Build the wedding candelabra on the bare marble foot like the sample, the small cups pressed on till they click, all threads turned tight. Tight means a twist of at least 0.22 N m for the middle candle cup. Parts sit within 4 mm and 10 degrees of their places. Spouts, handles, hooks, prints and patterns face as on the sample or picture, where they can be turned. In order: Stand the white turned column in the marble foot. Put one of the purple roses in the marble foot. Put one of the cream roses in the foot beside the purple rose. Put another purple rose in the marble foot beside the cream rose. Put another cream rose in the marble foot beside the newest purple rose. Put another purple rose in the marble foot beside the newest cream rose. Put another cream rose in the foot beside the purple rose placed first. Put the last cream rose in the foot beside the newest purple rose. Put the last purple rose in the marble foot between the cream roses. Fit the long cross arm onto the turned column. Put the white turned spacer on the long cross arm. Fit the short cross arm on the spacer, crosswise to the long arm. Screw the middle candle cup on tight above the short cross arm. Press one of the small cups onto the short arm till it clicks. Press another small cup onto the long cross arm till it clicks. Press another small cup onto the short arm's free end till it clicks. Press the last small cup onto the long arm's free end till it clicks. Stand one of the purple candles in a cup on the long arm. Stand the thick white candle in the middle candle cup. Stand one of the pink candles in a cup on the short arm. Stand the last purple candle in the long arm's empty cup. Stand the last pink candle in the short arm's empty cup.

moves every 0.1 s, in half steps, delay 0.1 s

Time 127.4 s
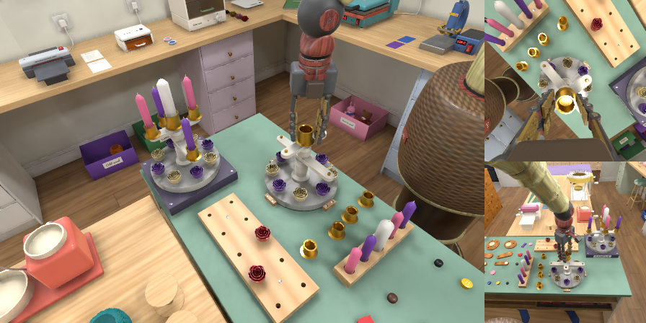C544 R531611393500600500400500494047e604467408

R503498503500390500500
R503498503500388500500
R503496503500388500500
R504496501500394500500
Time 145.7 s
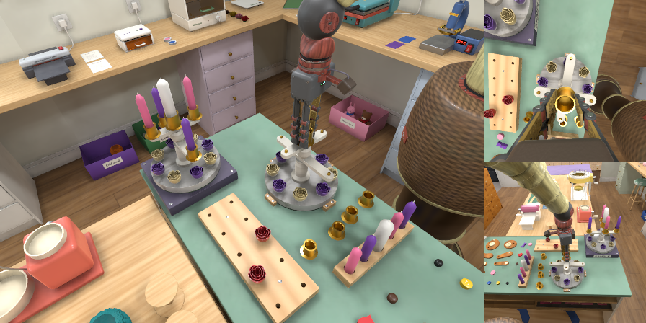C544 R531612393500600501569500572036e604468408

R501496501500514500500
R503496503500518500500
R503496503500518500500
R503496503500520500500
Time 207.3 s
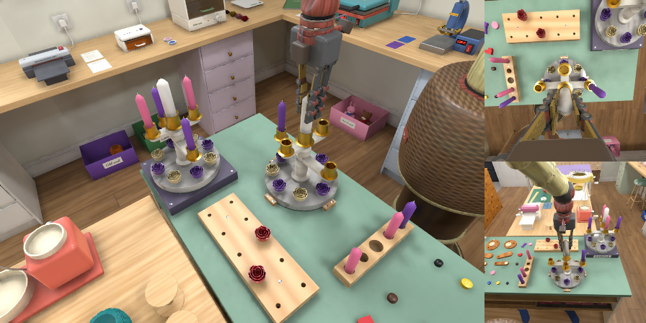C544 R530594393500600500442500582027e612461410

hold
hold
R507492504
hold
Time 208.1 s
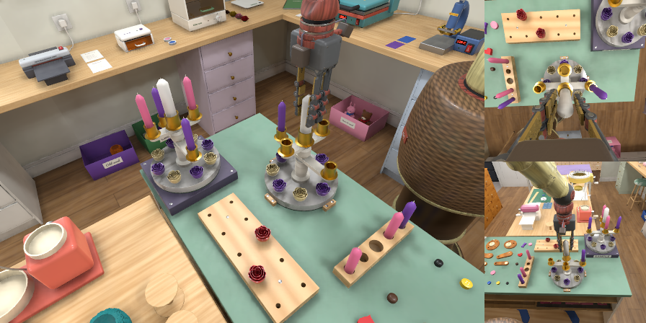C544 R530595393500600499442500582037e612461410

R503466503
R504442501
R504426501
R501426501
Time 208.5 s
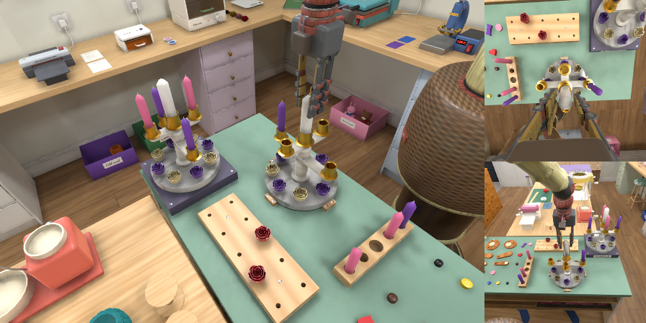C544 R530587393500600499442500582037e615459411

R504442498
R514458488
R531472471
R551490449
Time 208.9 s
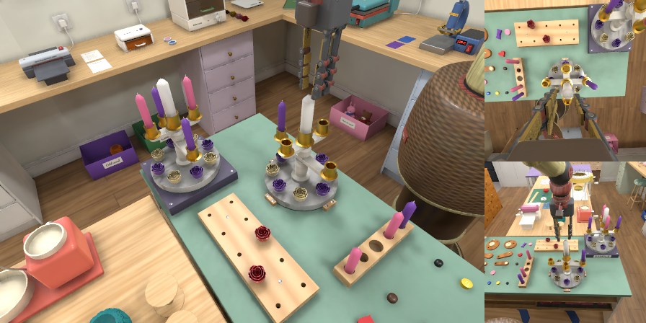C544 R532576391500600499442500582037e621456412

R567504431
R574518424
R572528425
R570540428
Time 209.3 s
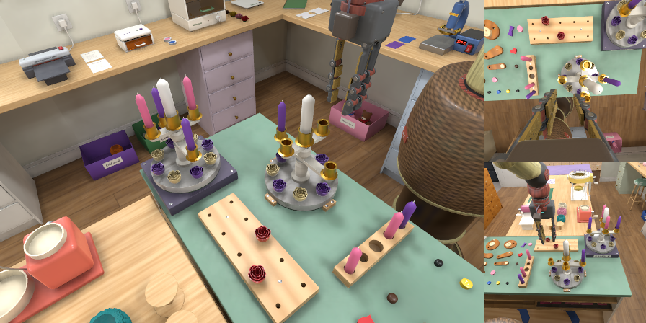C544 R546578376499600500442499582037e629454409

R567546431
R564554434
R562558434
R560566439
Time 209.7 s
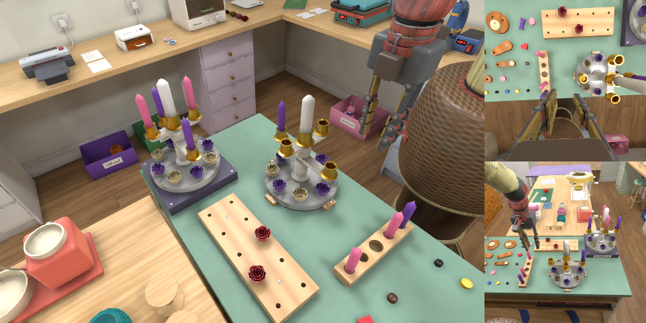C544 R559589361499600501442499582037e631455404

R556572443
R551582449
R544586454
R535594464
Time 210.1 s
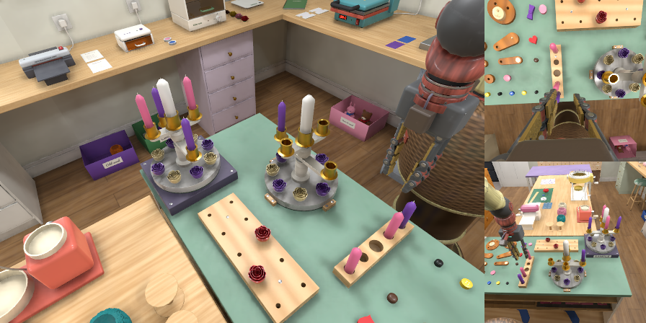C544 R571606349500600501442499582037e628459395

R524598476
R514592491
R507582498
R501566501
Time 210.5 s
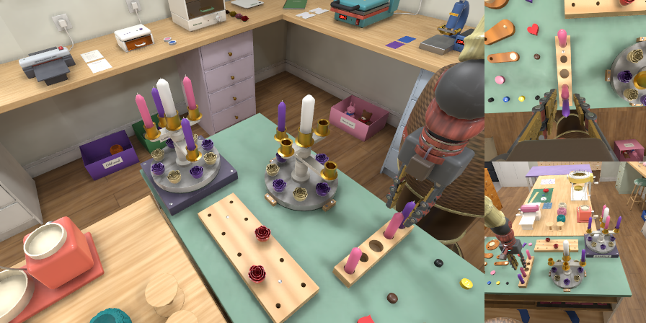C544 R575626344500600501442500582037e620469384

R500550503
R503532503
R501518501
R501506501
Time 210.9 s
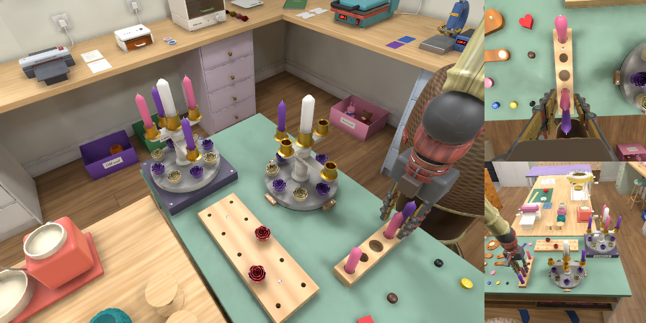C544 R575636344500600500442500582037e614475379

hold
hold
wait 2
R503498500500500500475
R503500500
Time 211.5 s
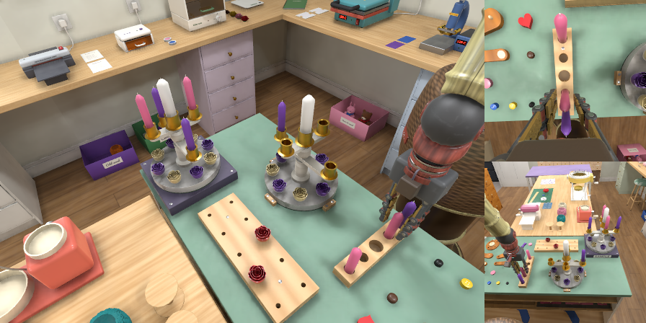C544 R575637344500600500442500582037e613476379

hold
hold
hold
R503496503
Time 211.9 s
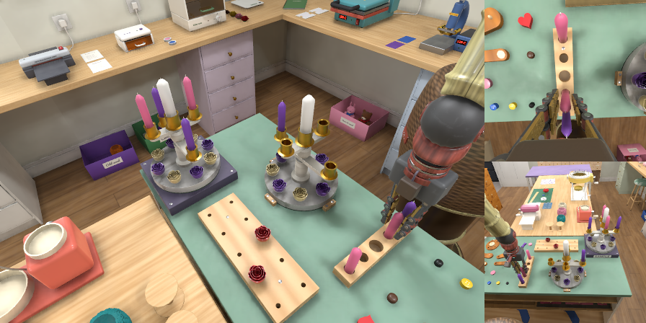C544 R575638344500600500442500582025e613476378

hold
hold
hold
R501488501500500500492
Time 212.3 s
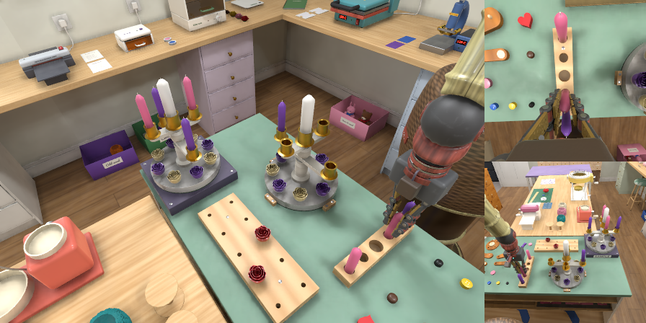C544 R575638344500600500442500582018e613476379

R501476501
R501458501
R502442504
R497426516
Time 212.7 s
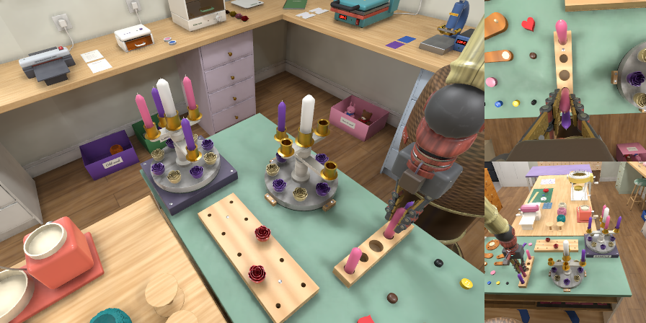C544 R575632344500600500442500582018e615474381

R488418532
R476414548
R468416560
R465420568
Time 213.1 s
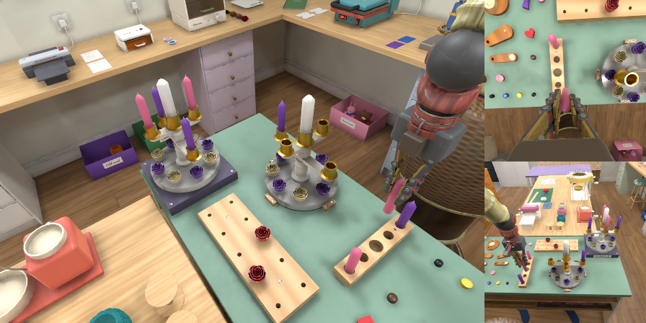C544 R571614352500600499442501582018e623464391

R463426574
R460430577
R458434580
R456440584
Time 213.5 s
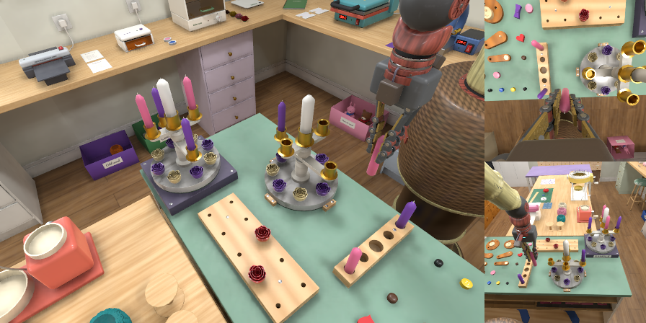C544 R562599367500600499442501582018e629457403

R455446586
R452452589
R452458592
R455470589
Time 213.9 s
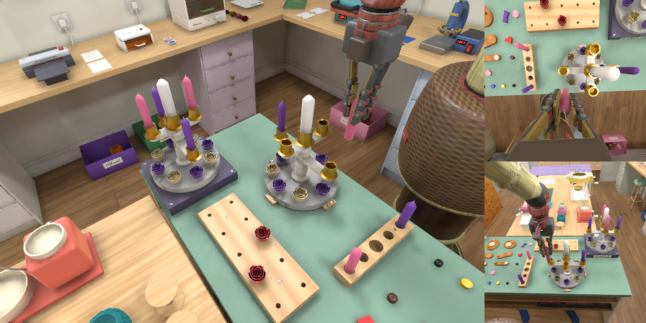C544 R552588386500600499442501582018e631454411

R460482580
R469498561
R480510544
R490520523
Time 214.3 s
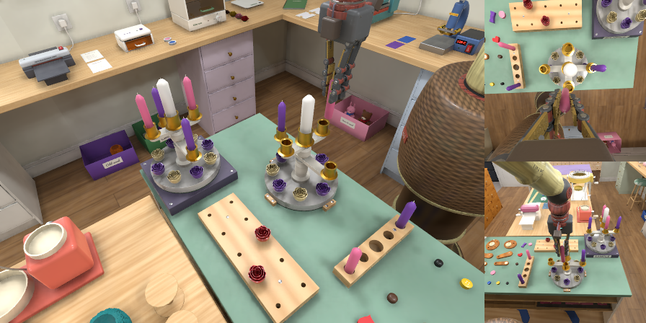C544 R544586400501600499442501582018e628454415

R499522507
R504514501501500501500
hold
hold
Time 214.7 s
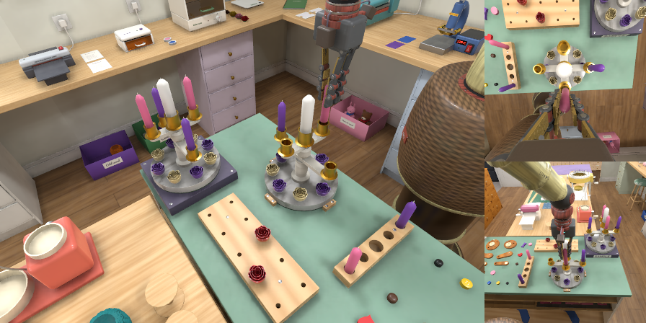C544 R543590402500600500442500582018e625456415

hold
hold
R499498499
R498502496
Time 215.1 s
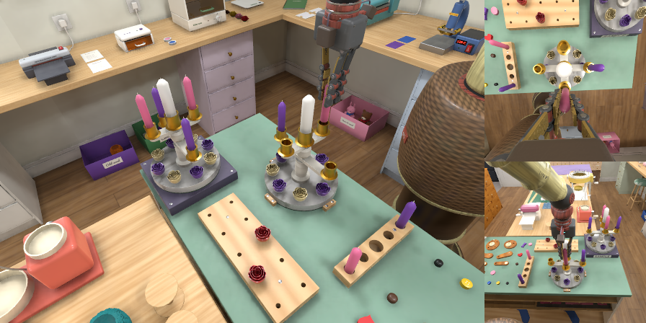C544 R543590402500600500442500582018e625456415

R500512497
R503522500
R503526503
R501528501
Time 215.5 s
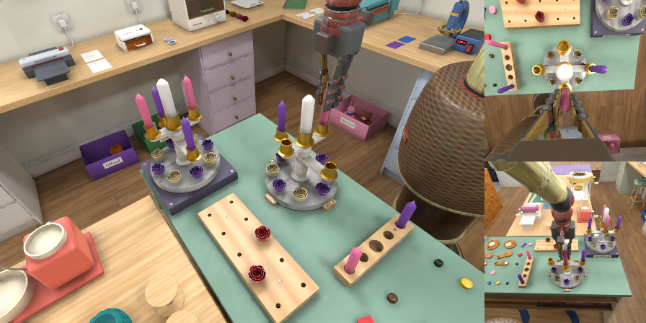C544 R543593401500600500442500582018e623457414

R501528501
R501522501
hold
hold
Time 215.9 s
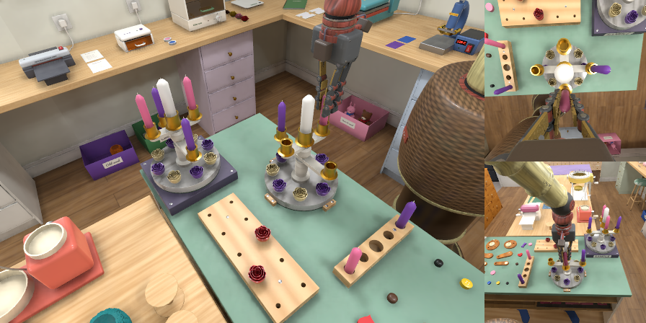C544 R543597402501600500442500582018e620458414

R501512501500500500511
hold
R503510500500500503500
hold
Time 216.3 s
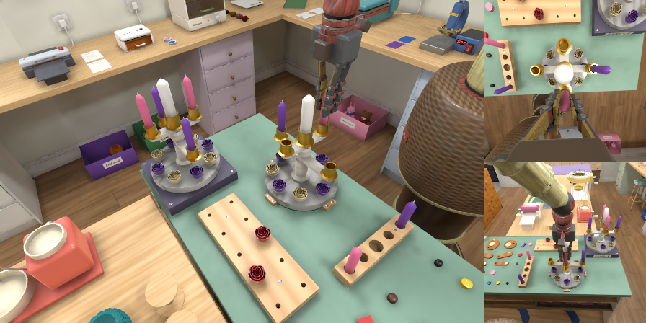C544 R542597402501600500442501582020e619458414

hold
R506494503
hold
hold
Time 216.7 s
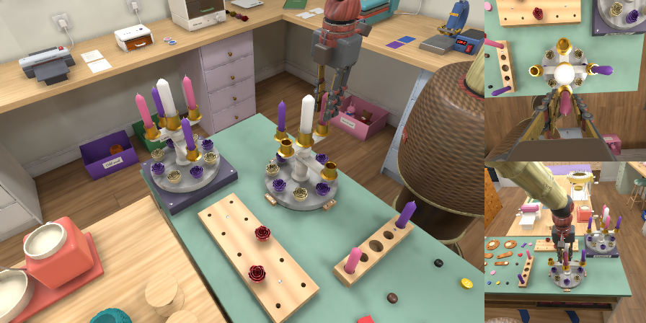C544 R543599401500600500442500582029e620459414

hold
hold
R503476503500500500508
R504452501
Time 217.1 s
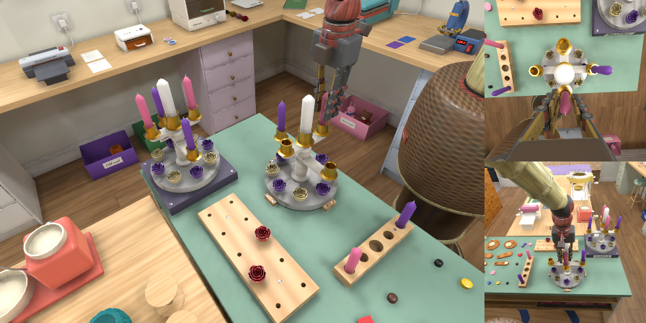C544 R543598401500600500442500582029e620459414

R504420501
R506404500
R508412494
R518442483
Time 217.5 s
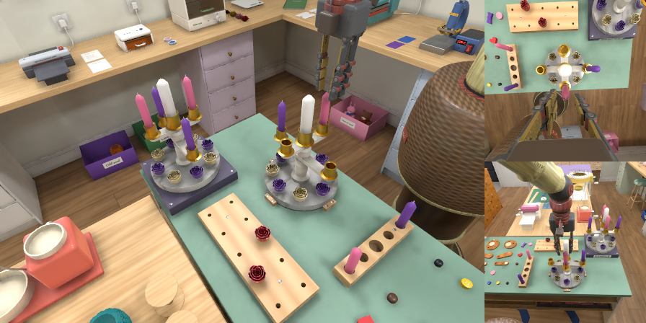C544 R543581401499600500442499582037e629454415

R533480463
R548510444
R557534433
R563550430
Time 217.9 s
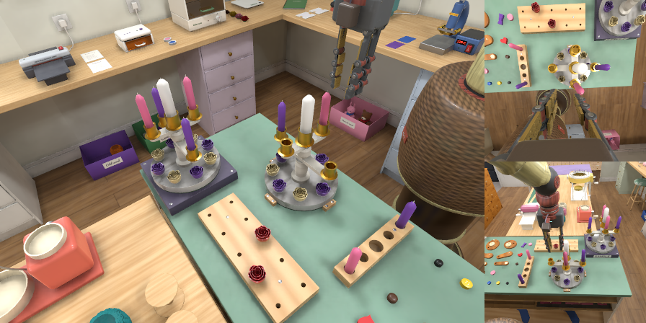C544 R550579392499600501442499582037e635452414

R563556430
R560558430
R560562433
R560562433
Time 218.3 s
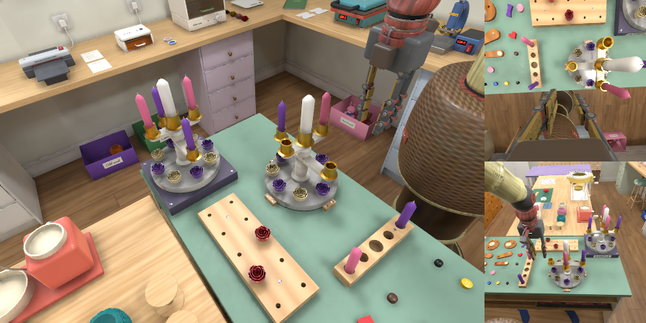C544 R563592376499600501442499582037e636453410

R560562430
R560564430
R560566433
R556568438
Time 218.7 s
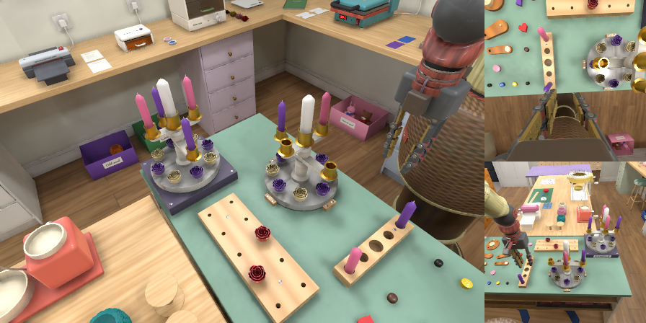C544 R576606361499600502442498582037e633457402

R545568449496500499500
R532570464
R518572483
R507570495
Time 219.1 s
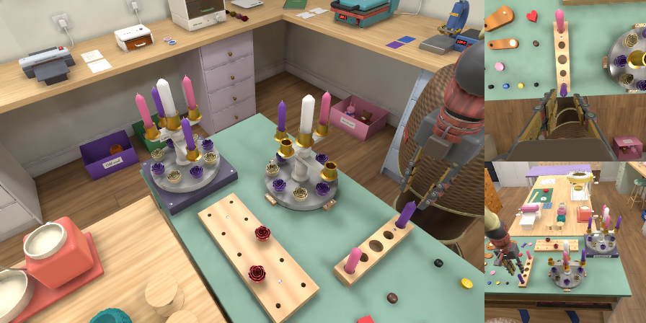C544 R584622351500600501442499582037e627463391

R501564501
R500552503
R501534501
R504520501
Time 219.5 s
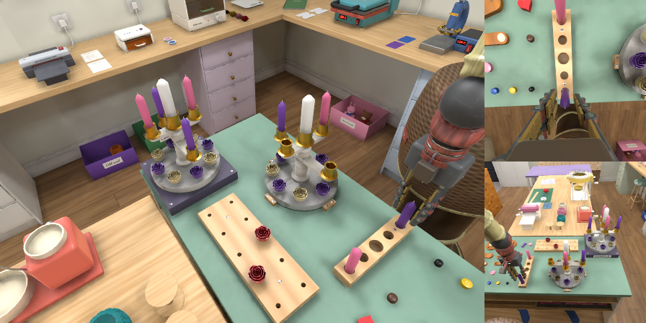C544 R584635351500600500442500582037e620471383

hold
R501500501
hold
hold
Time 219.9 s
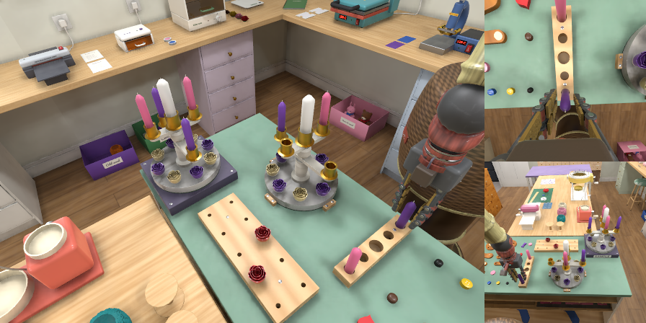C544 R584637351500600500442500582037e618473382

R501496501
hold
hold
R503498503500500500475
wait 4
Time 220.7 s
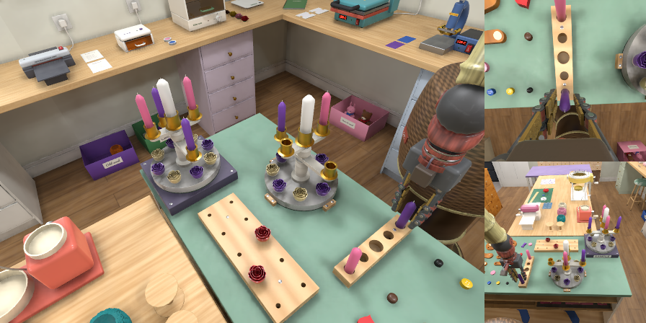C544 R584637351500600500442500582037e618473382

hold
hold
hold
R501486501
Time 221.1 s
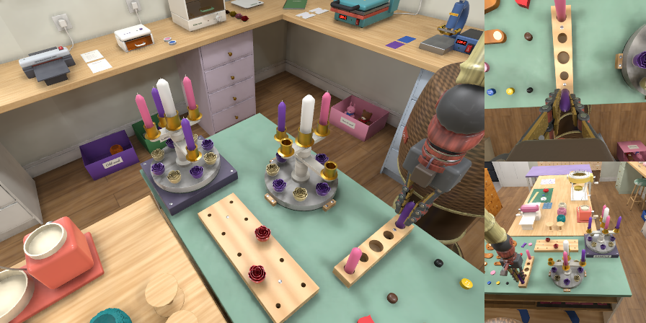C544 R584637351500600500442500582018e618473382

R501474501500500500492
R503458500
R502446504
R491436510
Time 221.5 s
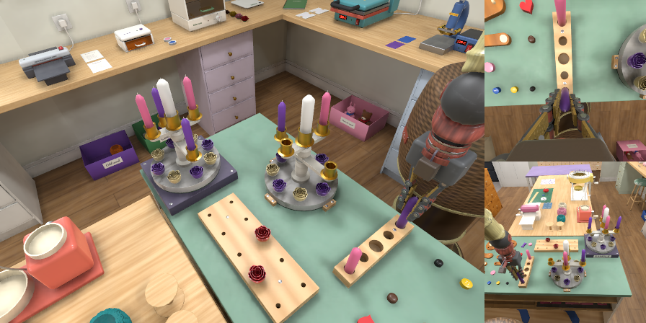C544 R584631351500600500442500582018e621470384

R474430517
R456424528
R442420537
R433420542
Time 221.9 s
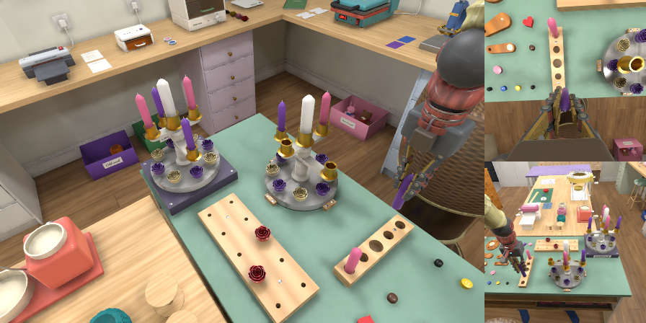C544 R577616355500600499442501582018e626463393

R427424545
R422432548
R419442551
R418458550
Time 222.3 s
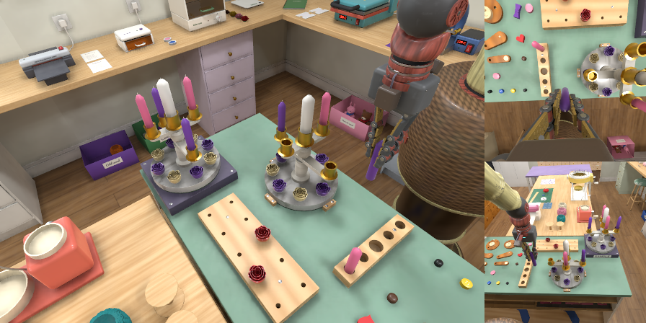C544 R561601365501600499442501582018e627458401

R422472548
R438494539
R460512526
R482522514
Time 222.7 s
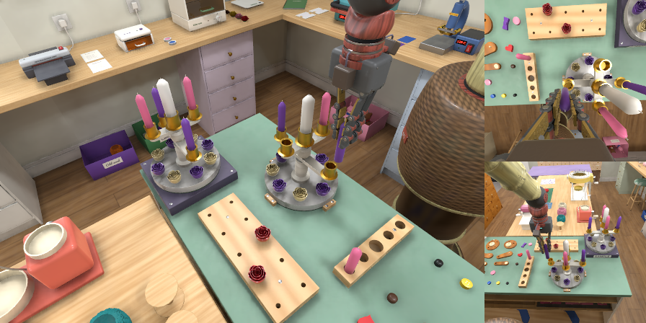C544 R545597374501600499442501582018e620459404

R496520504
R504510501
R504500501
hold
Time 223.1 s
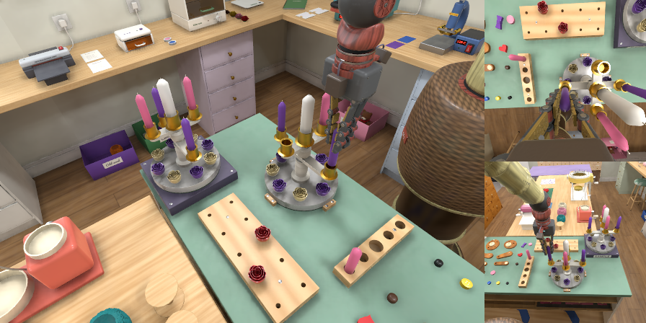C544 R544601375500600500442500582018e617461403

hold
hold
R500500500
R496502499
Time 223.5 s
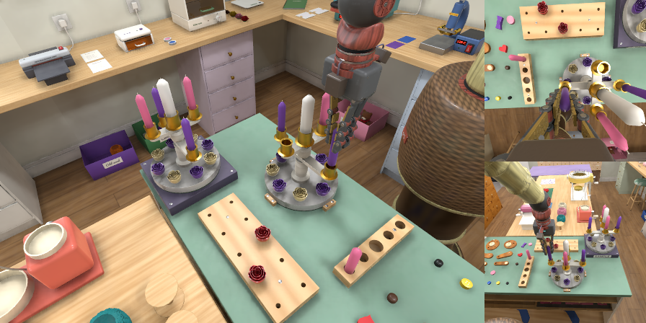C544 R543601375500600500442500582018e616461403

R497512500
R501522501
R504526501
R501526501500500503500
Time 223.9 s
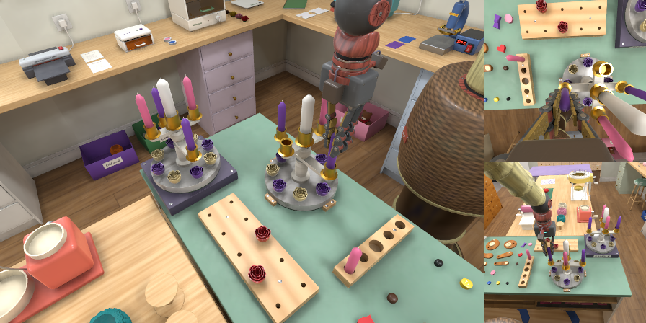C544 R543605374501600500442501582018e614463402

R501526501
R500520500
R500512500
hold
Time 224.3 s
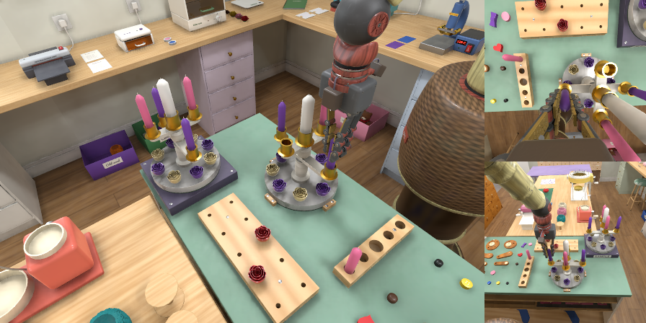C544 R543608374501600500442500582018e612464401

hold
R501510501499500501511
hold
hold
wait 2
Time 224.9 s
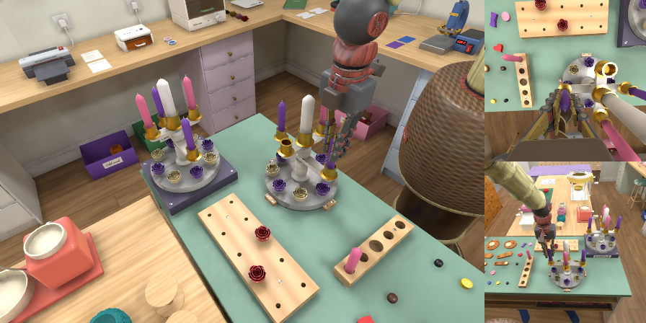C544 R543608374501600500442500582021e611465401

R503492503
hold
R506494503
hold
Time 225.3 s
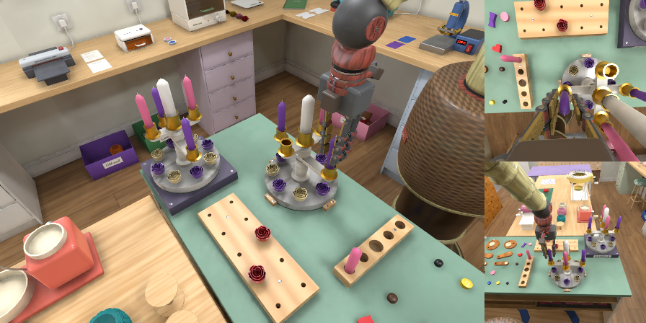C544 R543609374500600500442500582029e612465401

hold
hold
R501484501500500500508
R503470503
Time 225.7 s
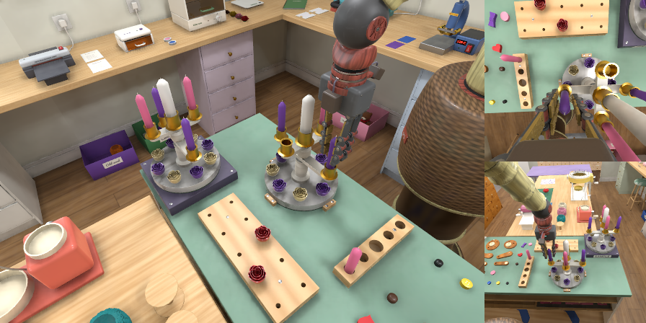C544 R543609374500600500442500582029e612465401

R504448501
R504434501
R501430501
R504442498
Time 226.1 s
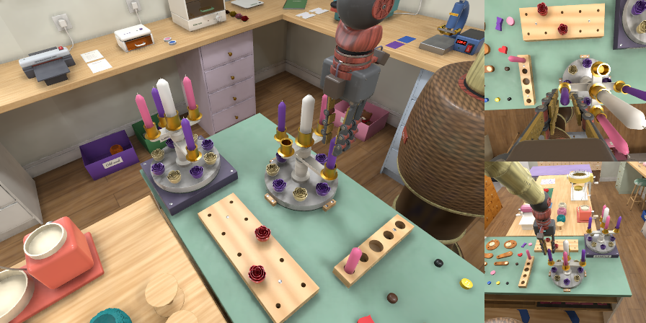C544 R543600374500600500442500582032e617461403

R505454480
R503468457
R506486427
R510504405
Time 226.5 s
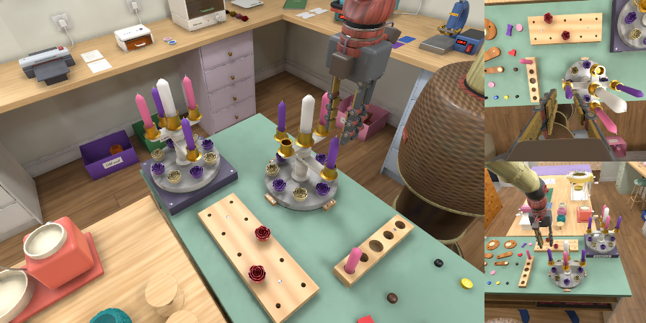C544 R543590370500600500442500582037e621458403

R513524396
R510536399
R511550407
R511558413
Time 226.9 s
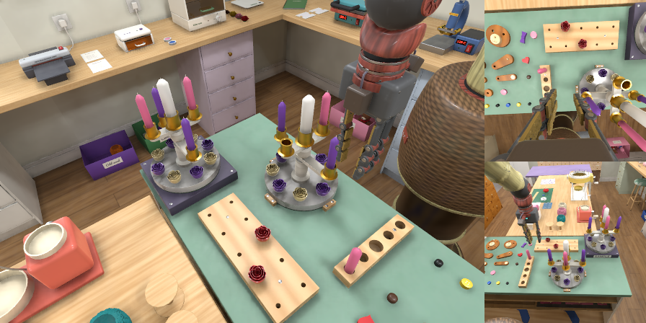C544 R545595348500600501442499582037e616463393

R511570419
R507576426
R507584442
R506586460
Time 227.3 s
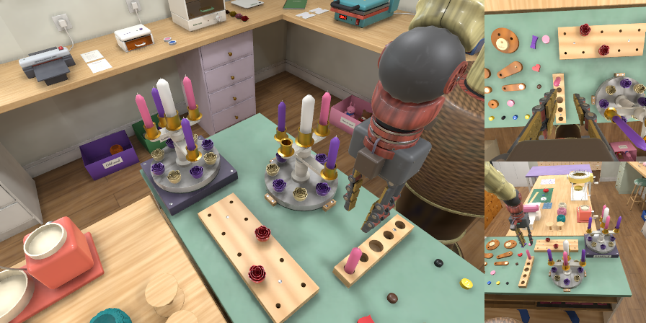C544 R546610330500600501442499582037e609472380

R505582483
R503574497
R502564504
R500550503
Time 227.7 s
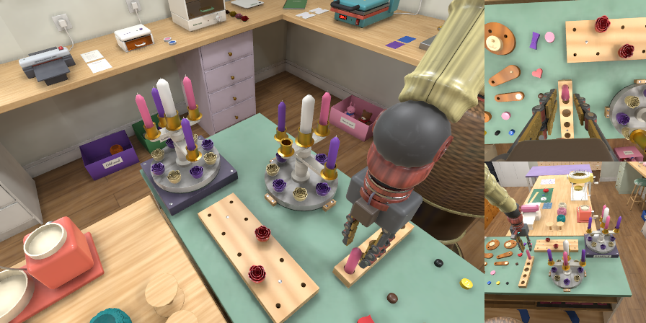C544 R547628324501600501442500582037e602482371

R501534501
R503520503
hold
R503498503
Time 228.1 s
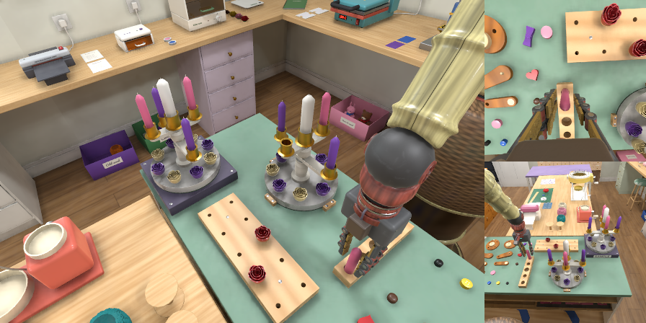C544 R547637324500600500442500582037e599487369

hold
hold
hold
R503498500500500500475
R501498499
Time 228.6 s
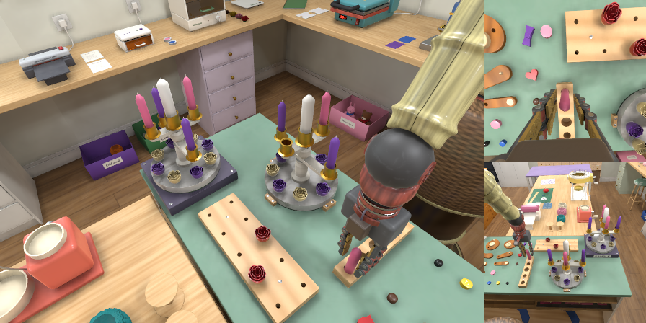C544 R547637324500600500442500582037e599488369

hold
R501496501
hold
hold
